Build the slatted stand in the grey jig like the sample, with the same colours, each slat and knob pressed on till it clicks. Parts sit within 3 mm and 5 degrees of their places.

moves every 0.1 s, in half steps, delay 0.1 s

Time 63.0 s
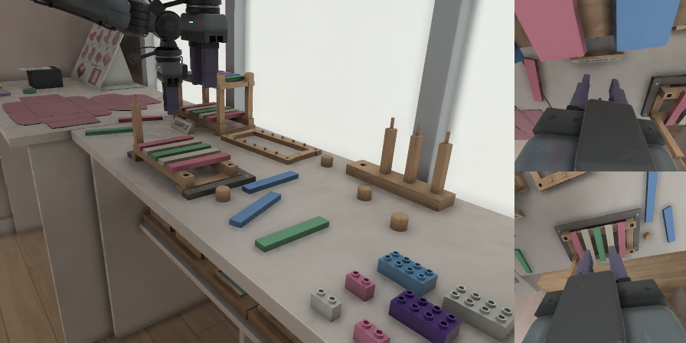C521 R478531459499600500560501420032e470479374 L442560524500600499538500408038e375478470

R603508477
R601506478499502498500
R601506478
R601508478
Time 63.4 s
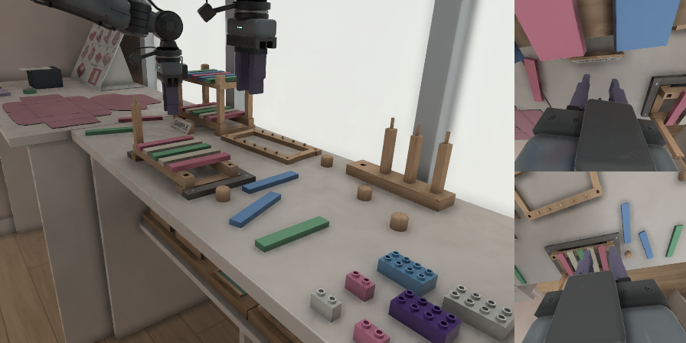C521 R500533454499600500559500420032e468479375 L442560524500600500538500408038e375478470

R601508478
R601508478
R603506477
R603506477499502498500
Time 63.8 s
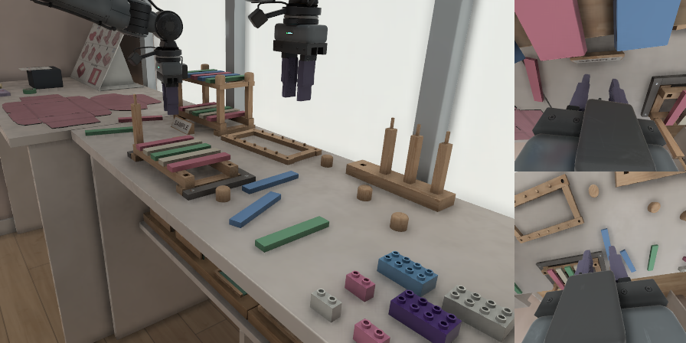C521 R523535449499600500559500420032e470478382 L442560524500600500538500408038e374478470

R601506478
R601506478
R601506478
R597506478
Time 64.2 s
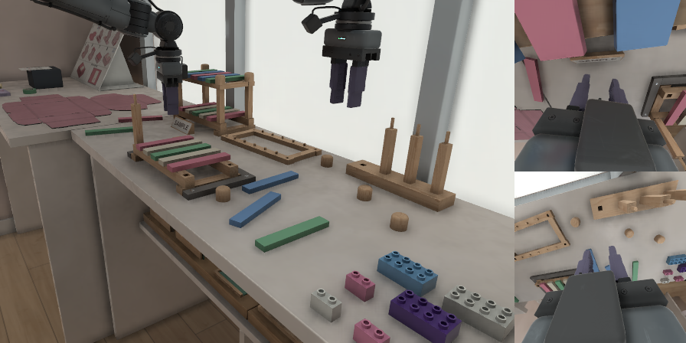C521 R548536443500600500559500419032e478476391 L442560524500600500538500408038e374478471

R579504483502502499500
R557504487
R532508493
R510510498
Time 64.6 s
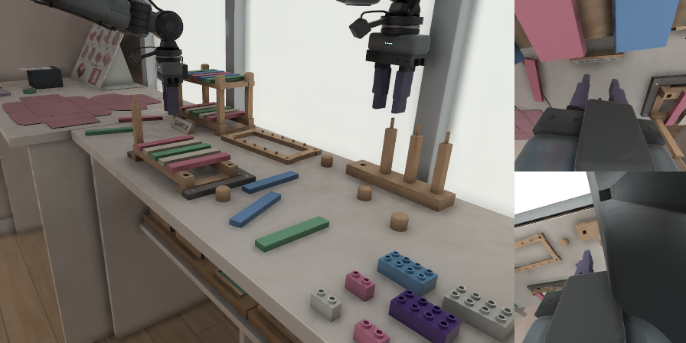C521 R562538440499600501558501419032e486472396 L442560524500600500538500408038e374478470

R500506500
hold
hold
hold
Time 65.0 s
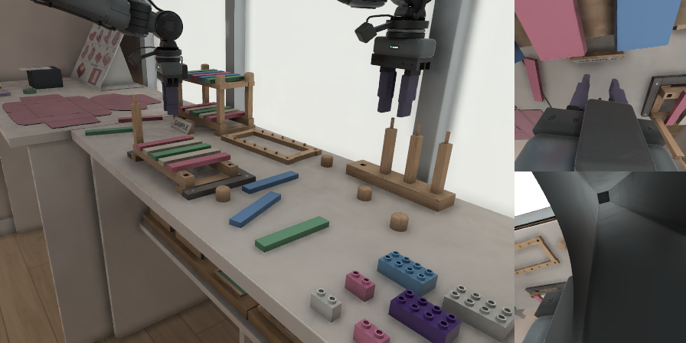C521 R562539440500600501558501419032e486472397 L442560524500600500538500408038e374478471

R500518500e501496513
R499536498
R500552500
R500560500
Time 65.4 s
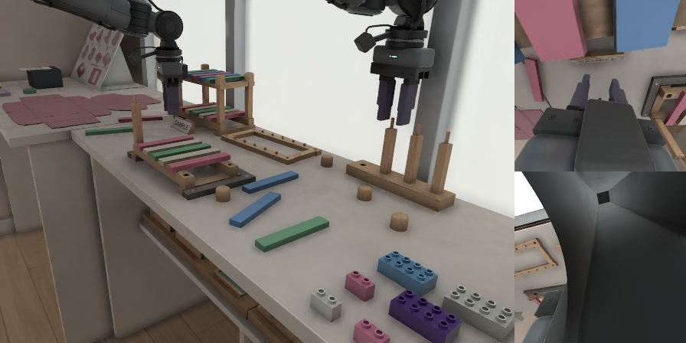C521 R562546440500600501558501419032e486471400 L442560524500600500538500408038e375478471

R500554500
R500542500
R500526500
R500512500
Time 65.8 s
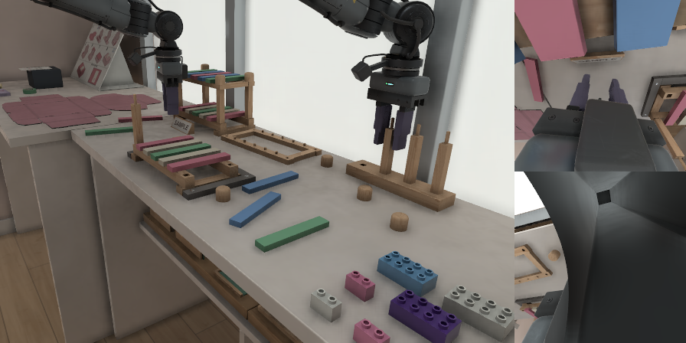C521 R562555440500600501558501419032e487470403 L442560524500600500538500408038e375478471

hold
hold
R500500500498502501468
hold
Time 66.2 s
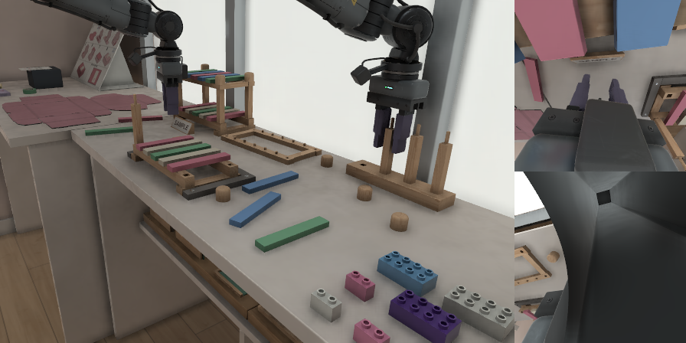C521 R562556440500600500558500418032e487470403 L442560524500600500538500408038e375478471

R502500499500500500500
hold
hold
hold
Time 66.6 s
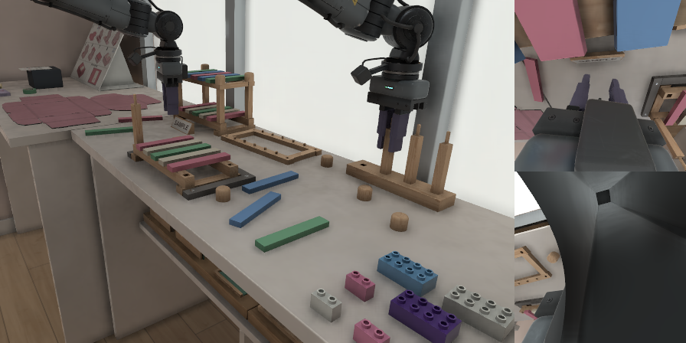C521 R562556440500600500557500418015e488470403 L442560524500600500538500408038e375478471

hold
Re497504488
Re499508477
Re500508474
Re503506475
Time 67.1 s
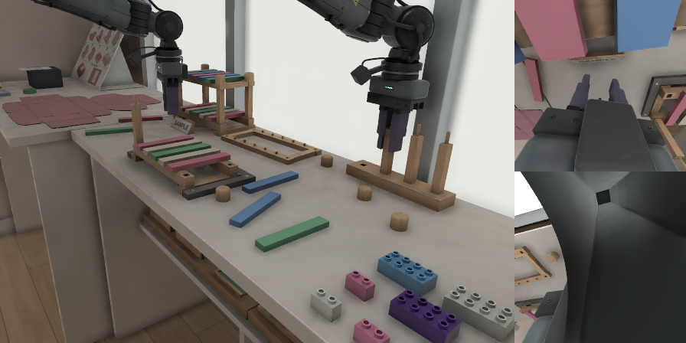C521 R562556440500600500558500418015e488471399 L442560524500600500538500408038e375478470

Re505504474
Re507504475
R500484500
R500456500e492506481
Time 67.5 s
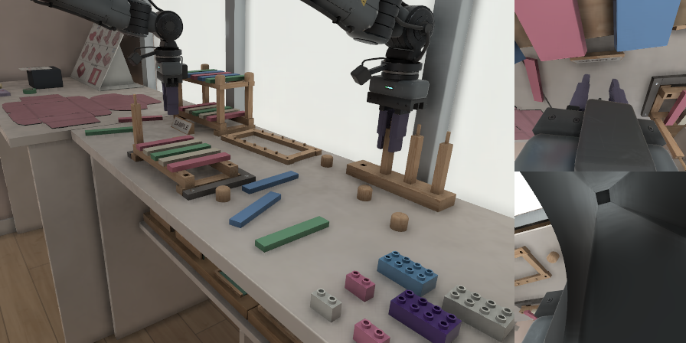C521 R562555440500600500558500418015e489472394 L442560524500600500538500408038e375479470

R488442507
R465442514
R435458526
R414482533500498500500
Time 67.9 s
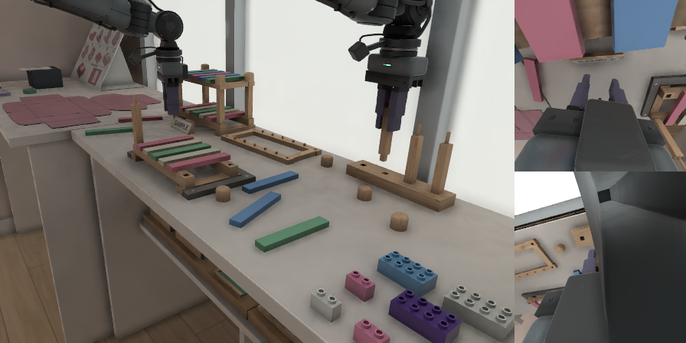C521 R557543442500600500558500418015e481475391 L442560524500600500538500408038e375478471

R403496537
R400500541
R402500540 L500500500
R402502540
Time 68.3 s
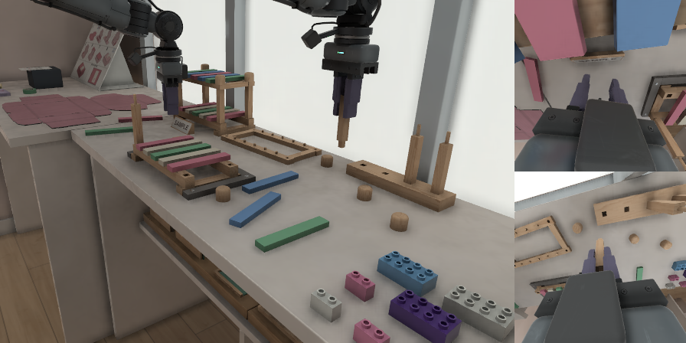C521 R533542452500600500558500419015e470478386 L442560524500600500538500408038e375478471

R401502538501498502500
R401500538
R401498538
R402500540500498500500
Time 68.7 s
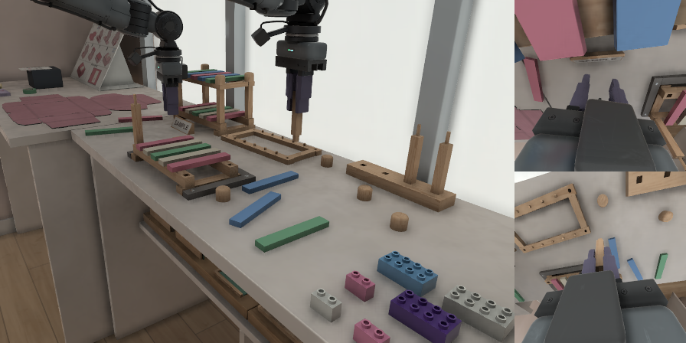C521 R511542460500600500559500419015e464479383 L442560524500600500538500408038e375478471

R402500540
R401500538
R401500538
R402500540
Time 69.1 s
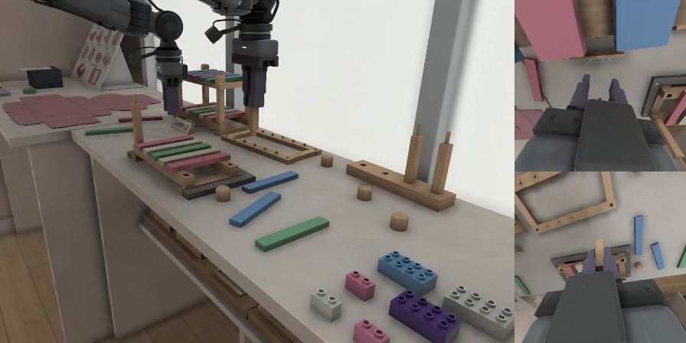C521 R491542468500600500559500420015e462479383 L442560524500600500538500408038e374478471

R402498540500498500500
R401498538
R401500538
R404500539
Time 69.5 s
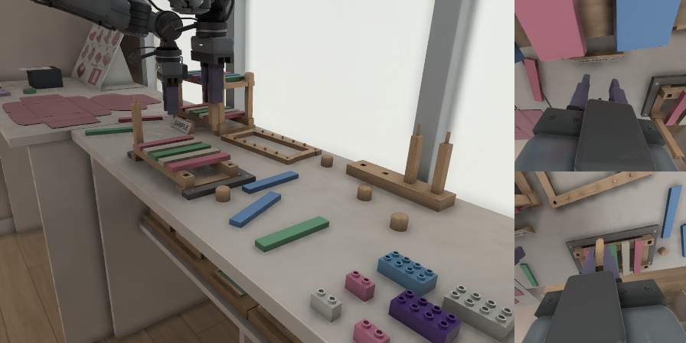C521 R470542476501600500560499420015e460478388 L442560524500600500538500408038e374478471

R417506534501498502500
R444522523
R472530511
R491524504
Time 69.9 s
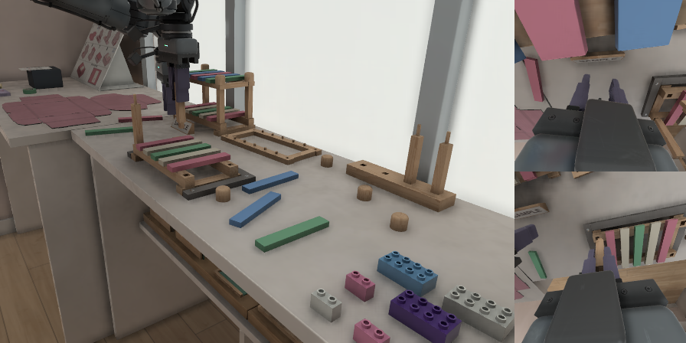C521 R454545483500600500561500421015e456477394 L442560524500600500538500408038e374478471

R498514501
R500508500
hold
hold
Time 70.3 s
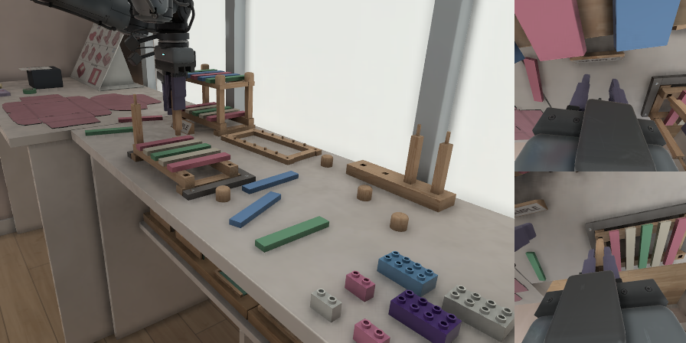C521 R453548483500600500561500421015e455477395 L442560524500600500538500408038e374478471

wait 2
R502502499
R502504499
R502508499
R500508500
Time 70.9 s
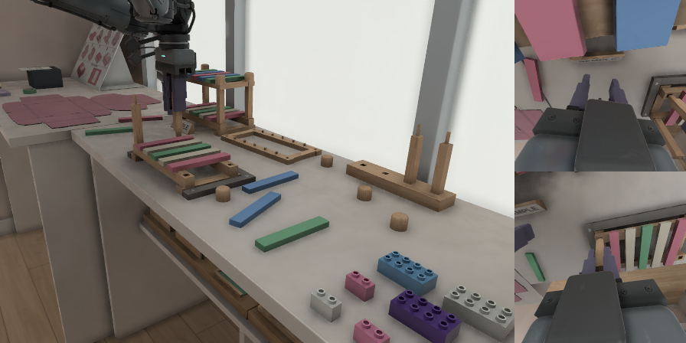C521 R454549483500600500561500421015e455477395 L442560524500600500538500408038e374478470

R500508500
R500510500
R500512500
R500512500
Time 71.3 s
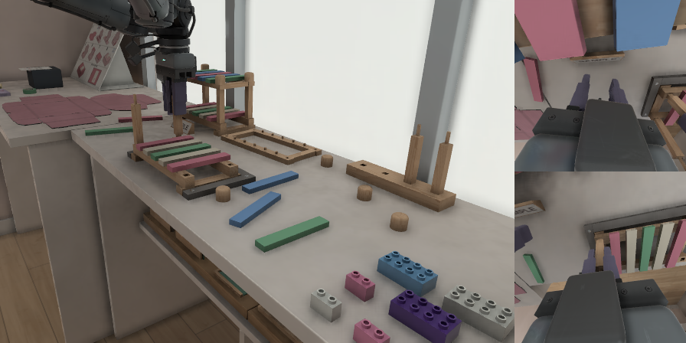C521 R454552483500600500561500421015e455477395 L442560524500600500538500408038e374478470

R500510500
R500510500
R500508500
hold
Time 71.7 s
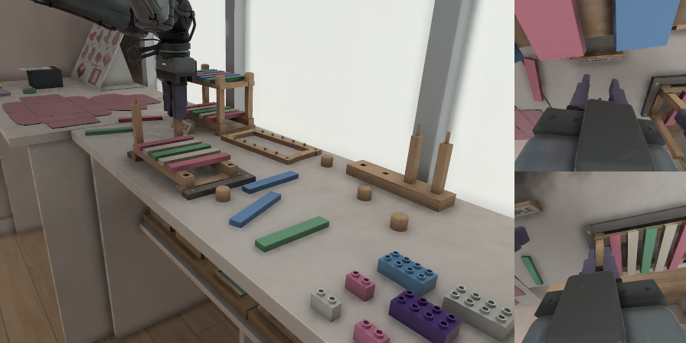C521 R454553483500600500561500421015e454476396 L442560524500600500538500408038e374478470

hold
hold
R499504498500500500511
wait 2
R500502500
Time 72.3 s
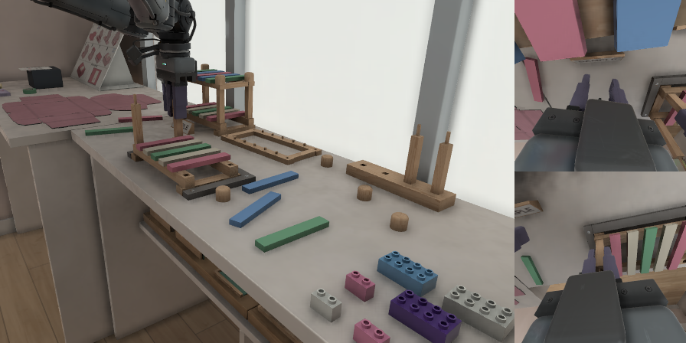C521 R454553483500600500561500421025e454477396 L442560524500600500538500408038e374478471

R501494502
R501472502
R500448500 L500496500
R500424500 L503478497
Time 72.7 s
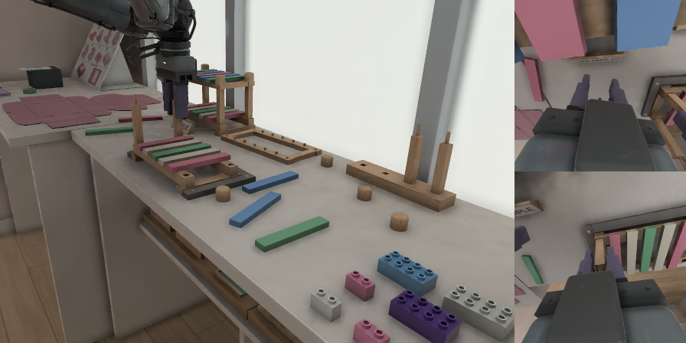C521 R454549483500600500561500421026e456477394 L442560524500600500538500408038e374478470

R506410498 L510460492500502500500
R529418486 L517462484500512500500
R556440473500500500506 L526472479500522500500
R578470464 L533486469500530500500
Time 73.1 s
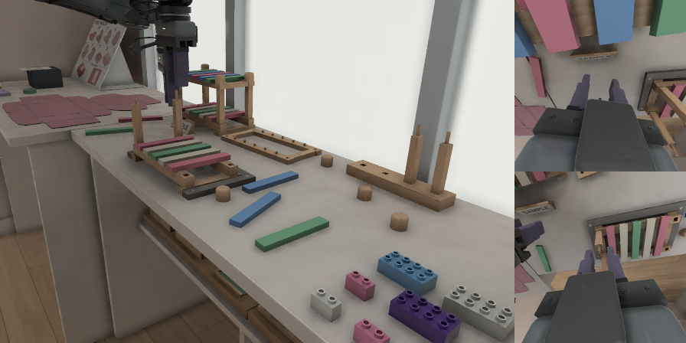C521 R458531481500600500561500421026e462478390 L444553521500600500532500405038e375478469

R589496459 L540494464500534500500
R594508455 L541500464500534500500
R594508455499502498500 L543502463500534500500
R595508457 L544504465500534500500
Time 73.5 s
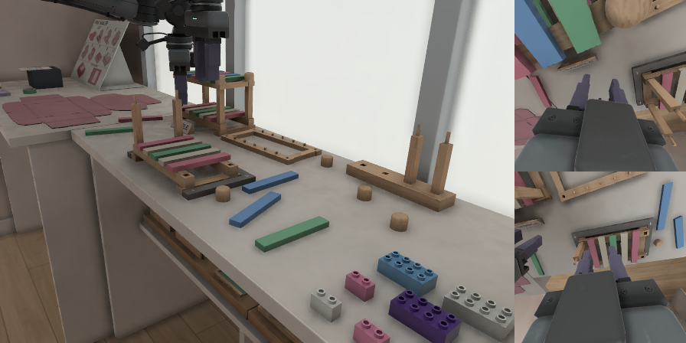C521 R480530470500600500560500420032e464479382 L454552513500600500504500400038e376479472

R594508460 L547502466500534500500
R594508455 L548502470500534500500
R594508455500502500500 L548502470500534500500
R593508458 L549502471500534500500
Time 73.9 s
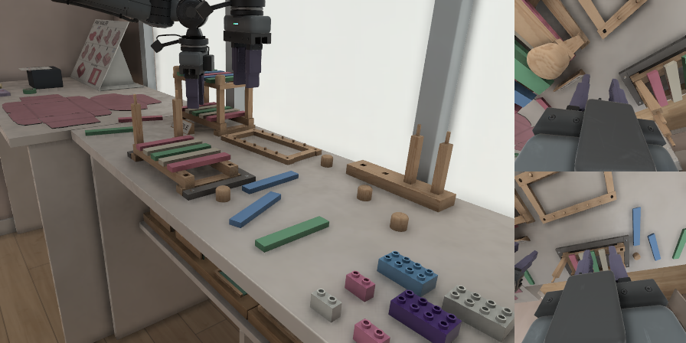C521 R498532462500600500560500420032e464479379 L463552506500600500481500402038e382479477

R593508458 L550500475499534498500
R593508458 L552500479499532498500
R593506458 L554502478500532500500
R593506458499502498500 L554502480500534500500
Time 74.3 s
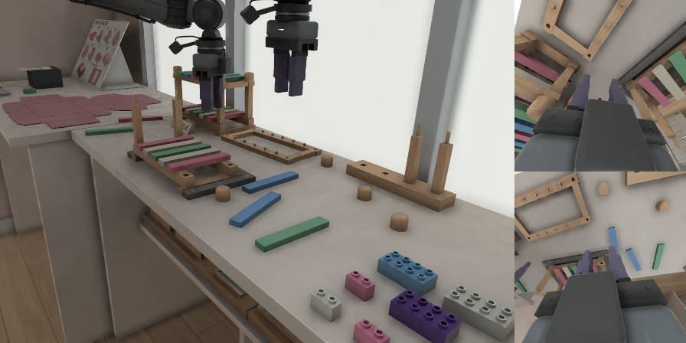C521 R521534451499600501560501420032e465479381 L476553500500600501454500411038e391478482

R595506457 L555502482498534501500
R592508456 L554500480498534501500
R593506458 L553502481500534500500
R593506458 L543508484500528500500
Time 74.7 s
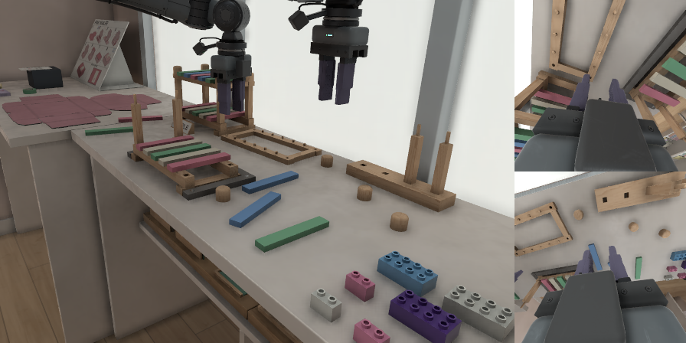C521 R542535442500600500559500419032e472478385 L488553496500600500432500426038e403476486

R595508457 L532514489500520500500
R592508456500502500500 L517516493499510498500
R588506457 L506512498
R573504466 L500506500500500500500
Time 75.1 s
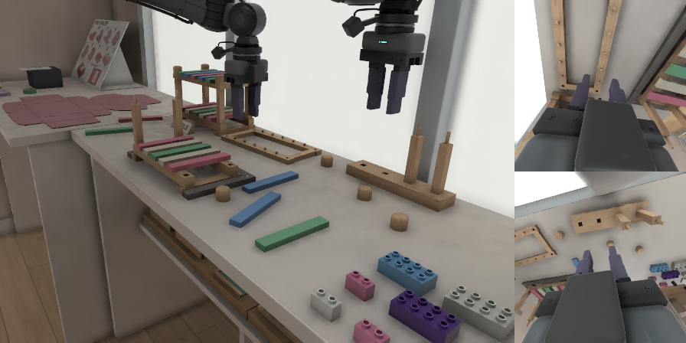C521 R560537433499600501558501419032e483475389 L492556494500600500426500433038e409475488

R553504476
R527506487
R509510494
hold
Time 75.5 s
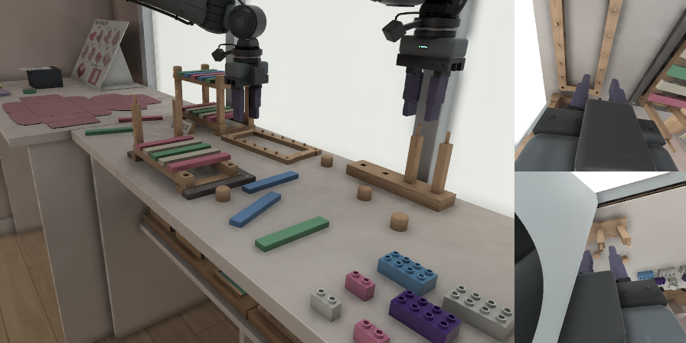C521 R570538429500600501558501419032e489473390 L493556494500600500426500433038e409475488

hold
hold
R499518498500502500500
R501536497500504500500
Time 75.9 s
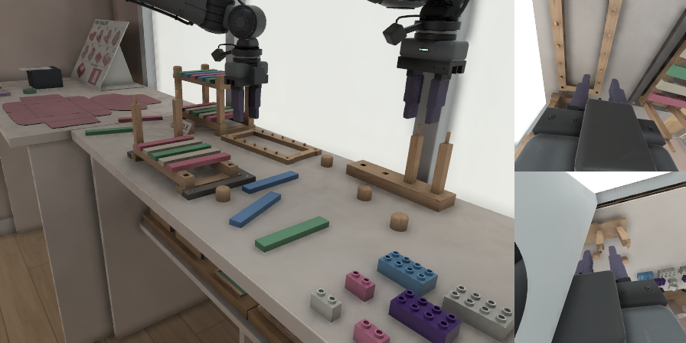C521 R570539429500600501558500419032e489473390 L493556494500600500426500433038e409475488

R502550499
R502558499
R500554500
R500544500
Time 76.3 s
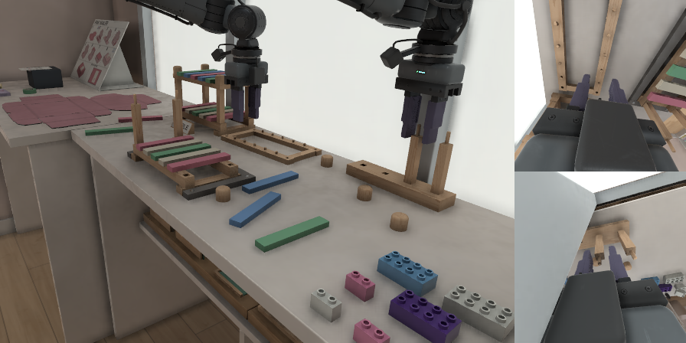C521 R570551428500600500557501418032e491471392 L492556494500600500426500433038e409475488

R500526500
R500512500
hold
hold
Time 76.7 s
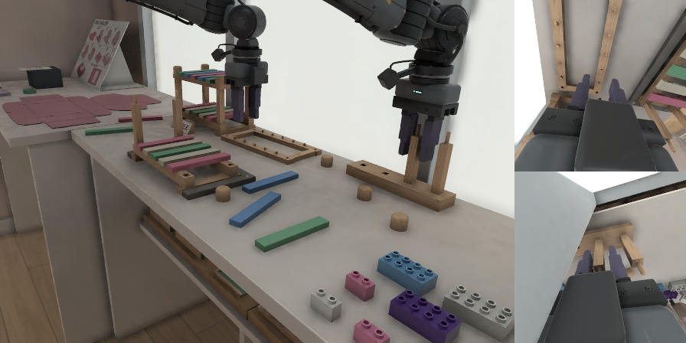C521 R570556428500600500557501418032e493471392 L492556494500600500426500433038e409475488

R500500500500500500468
hold
hold
hold
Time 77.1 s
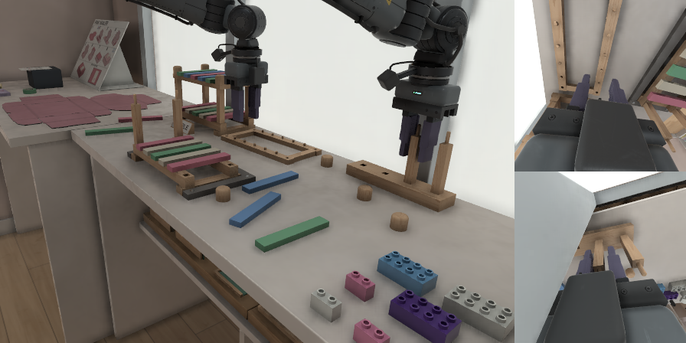C521 R570556428500600501557501418016e493471392 L492556494500600500426500433038e409475488

hold
hold
R500496500
R500472500
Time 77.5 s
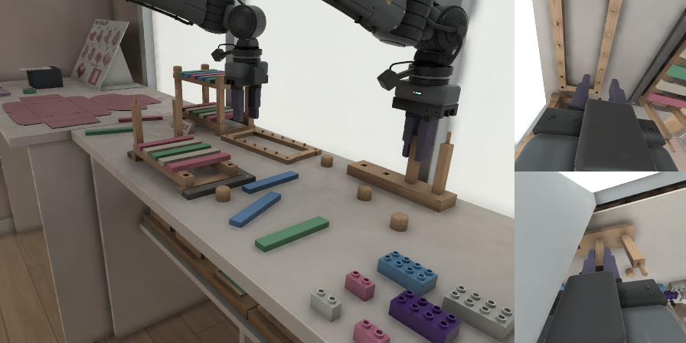C521 R570555428500600500557501418015e492471392 L492556494500600500426500433038e409475488

R496446502
R477440501
R452448498
R423472497498498501500
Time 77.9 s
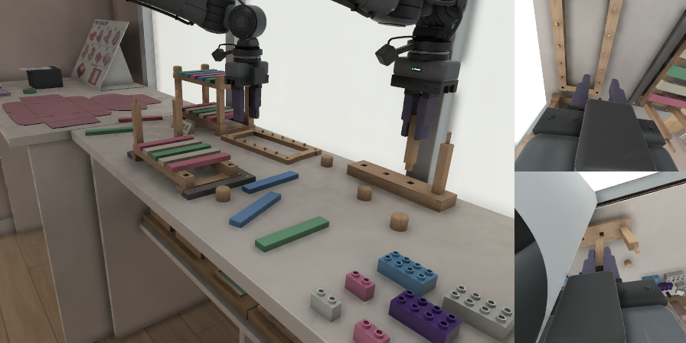C521 R563543428500600500557500418015e484475389 L493556494500600500426500433038e409475488

R403496496
R395506497
R397506497
R399504496500498500500
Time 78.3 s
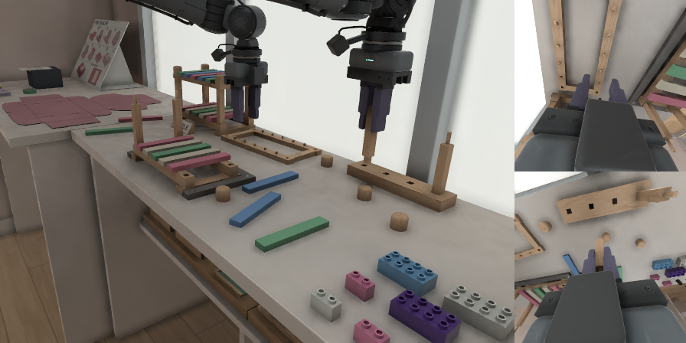C521 R543543428500600500558500418015e467479380 L492556494500600500426500433038e409475488

R397504497
R395504497
R398504498501498502500
R400504498
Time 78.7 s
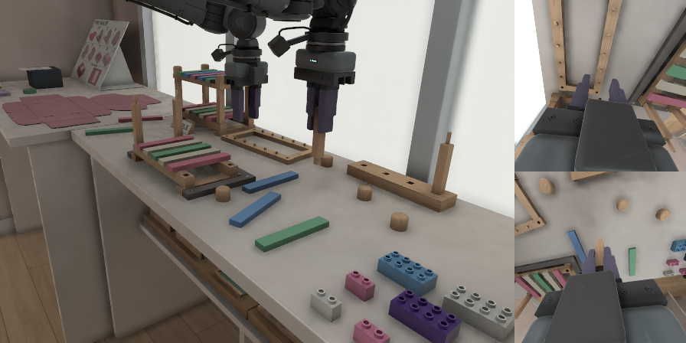C521 R520544427500600500559500419015e452478368 L492556494500600500426500433038e409475488

R399506496
R397506497
R399504496500498500500
R399502496
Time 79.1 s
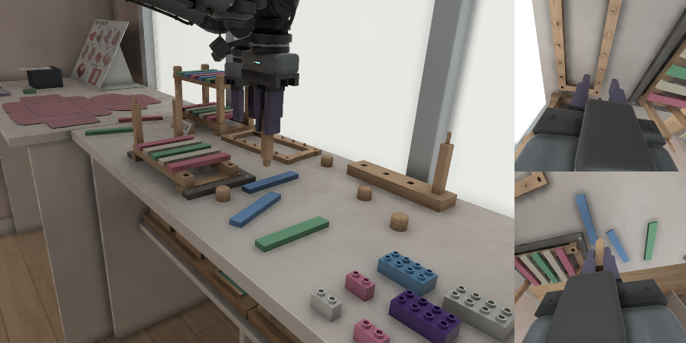C521 R498545426500600500560500420015e445475355 L492556494500600500426500433038e409475488

R397504497
R400504498501498502500
R402504499
R419502498
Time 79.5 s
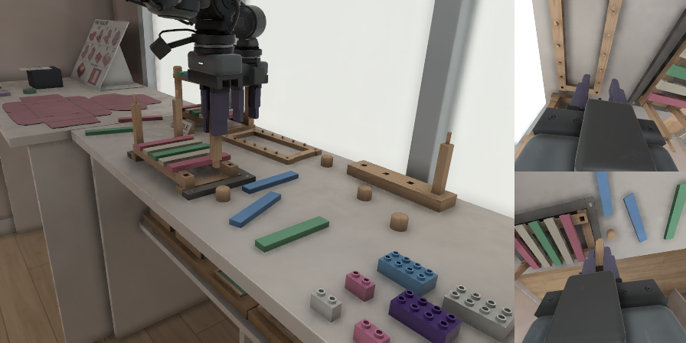C521 R475546426500600500560500420015e448471342 L492556494500600500426500433038e409475488

R443502497
R470508499
R489514500
R498512501
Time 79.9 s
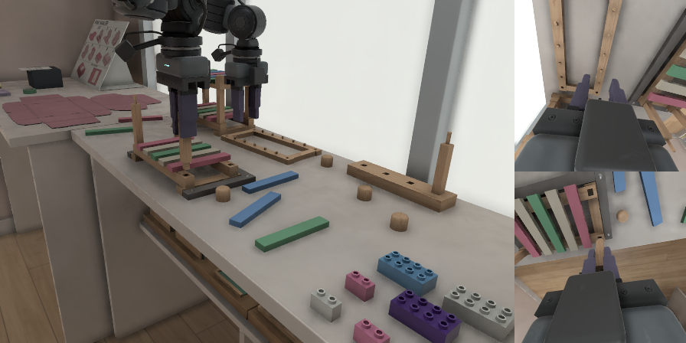C521 R467547425500600500560500420015e450471340 L492556494500600500426500433038e409475488

hold
R503502501
hold
hold
